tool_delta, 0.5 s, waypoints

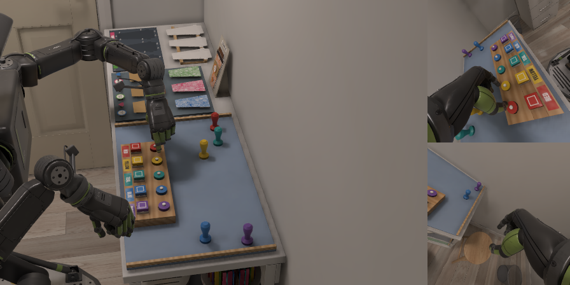R -211 1017 950, 0 100 0, 100 0 4, 27, tips 15 18 124, 15 76 126, 6 43 74, -10 40 66, -22 39 59. L -161 1154 1448, -3 100 7, -31 -8 95, 27, tips 15 -18 125, 15 -76 125, 6 -43 74, -10 -40 66, -21 -39 59. Base. Camera 2046, 1 62 78, 100 -1 0

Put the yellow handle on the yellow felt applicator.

R500501501500500500499t500500500i501500500m500500499r500500500l500500500 L352489497510502457499t500500500i500501500m500500499r500500500l500500500 B500500500
